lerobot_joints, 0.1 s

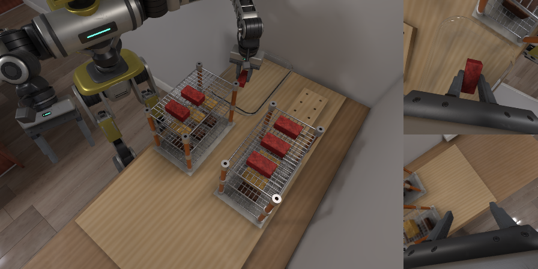R joints 127 57 -104 128 -93 83 74, 420 -210 303, 51 -4 -86, -7 -100 1, 80. L joints 92 87 -95 113 -91 88 -30, 353 407 141, 0 0 -100, -84 -55 0, 30. Torso joints 397. Base. Camera 840 -101 828, -44 28 -85, 56 83 -1
{"right_j1.pos": 127.2, "right_j2.pos": 57.4, "right_j3.pos": -104.1, "right_j4.pos": 128.1, "right_j5.pos": -93.2, "right_j6.pos": 83.4, "right_j7.pos": 73.6, "right_grip.pos": 73, "left_j1.pos": 92.3, "left_j2.pos": 86.8, "left_j3.pos": -94.6, "left_j4.pos": 113.4, "left_j5.pos": -91.0, "left_j6.pos": 87.8, "left_j7.pos": -30.2, "left_grip.pos": 28, "t1.pos": 397.0, "forward.pos": 0.0, "left.pos": 0.0, "turn_left.pos": 0.0}

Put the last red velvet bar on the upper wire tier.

{"right_j1.pos": 127.2, "right_j2.pos": 57.4, "right_j3.pos": -104.1, "right_j4.pos": 128.1, "right_j5.pos": -93.2, "right_j6.pos": 83.4, "right_j7.pos": 73.6, "right_grip.pos": 73, "left_j1.pos": 95.3, "left_j2.pos": 86.2, "left_j3.pos": -90.5, "left_j4.pos": 113.6, "left_j5.pos": -87.9, "left_j6.pos": 94.2, "left_j7.pos": -20.7, "left_grip.pos": 27, "t1.pos": 397.0, "forward.pos": 0.0, "left.pos": 0.0, "turn_left.pos": 0.0}
